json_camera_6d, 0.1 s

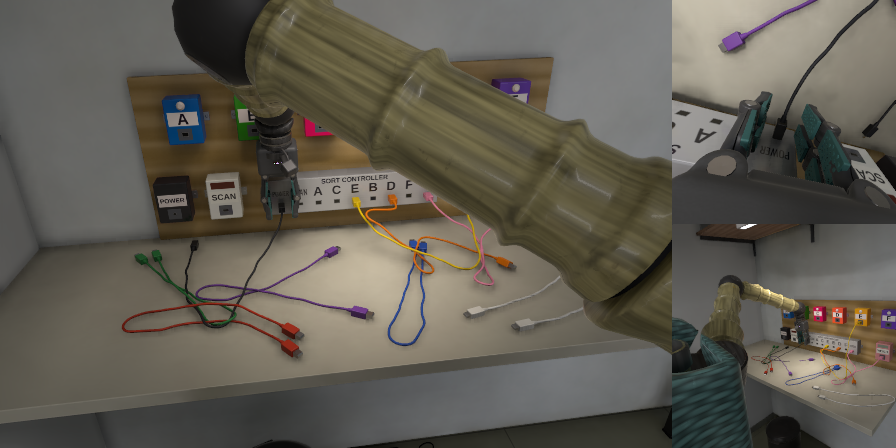R -118 -39 1050, 1 83 56, -99 8 -10, 42. Base. Camera 527, -3 -90 -44
{"arm": {"position": [-0.118, -0.039, 1.050], "rotation": [0.130, 0.555, -0.822, -0.991, 0.080, -0.103], "gripper": 0.042}, "base": [0.000, 0.000, 0.000]}

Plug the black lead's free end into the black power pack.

{"arm": {"position": [-0.118, -0.039, 1.049], "rotation": [0.131, 0.555, -0.822, -0.991, 0.080, -0.104], "gripper": 0.042}, "base": [0.000, 0.000, 0.000]}
